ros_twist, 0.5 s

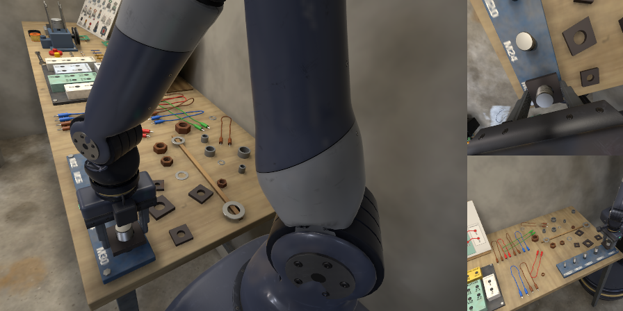R 331 140 55, 0 0 -100, -11 -99 0, 59. Base. Camera 14 225 483, 55 -59 -59, -65 -75 15

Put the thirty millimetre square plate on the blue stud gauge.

twist: {linear: {x: 0.000, y: 0.001, z: -0.025}, angular: {x: 0.00, y: 0.00, z: 0.00}}
gripper: {position: 0.049}
cmd_vel: {linear: {x: 0.000, y: 0.000}, angular: {z: 0.000}}
